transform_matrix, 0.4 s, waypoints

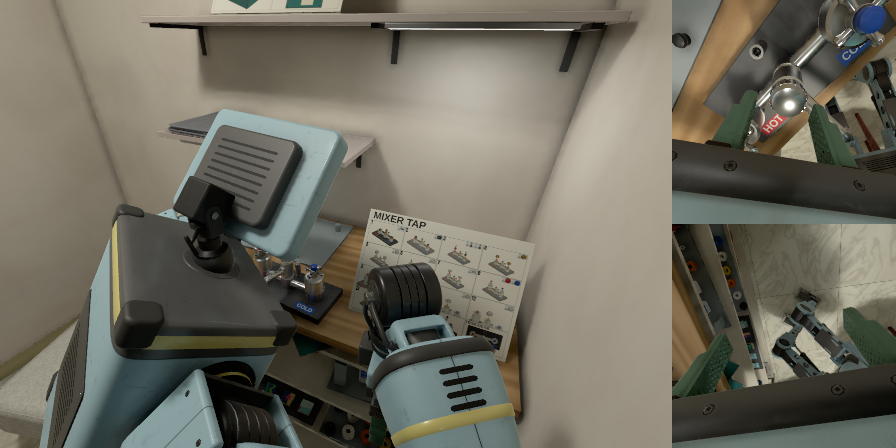R 299 -302 218, 0 0 -100, -77 -63 0, 110. L 359 218 162, 1 1 -100, -53 -85 -1, 52. Base. Camera 80 -499 687, 46 73 -51, 85 -52 1
right matrix: 0.632 -0.775 -0.002 0.299 -0.775 -0.632 0.000 -0.302 -0.001 0.002 -1.000 0.218; gripper: 0.110
left matrix: 0.847 -0.532 0.006 0.359 -0.532 -0.846 0.006 0.218 0.002 -0.009 -1.000 0.162; gripper: 0.052
base: 0.000 0.000 0.000

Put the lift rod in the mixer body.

right matrix: 0.632 -0.775 -0.002 0.299 -0.775 -0.632 0.000 -0.301 -0.001 0.002 -1.000 0.218
left matrix: 0.956 -0.292 0.024 0.383 -0.292 -0.956 0.018 0.262 0.018 -0.024 -1.000 0.169; gripper: 0.038
